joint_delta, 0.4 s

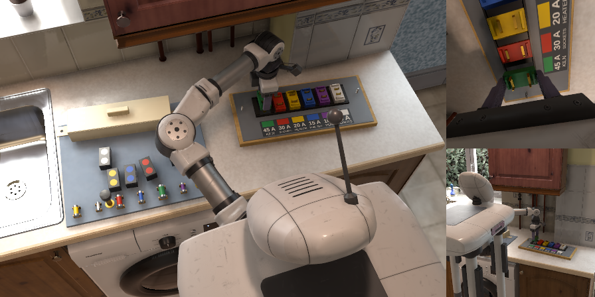R joints -29 106 89 93 73 90 34, 748 -171 73, -1 0 -100, -99 14 1, 61. Torso joints 616. Base. Camera -58 200 1252, 49 -14 -86, -30 -95 -1

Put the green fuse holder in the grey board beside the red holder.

R499490510507511489492495 B500500500
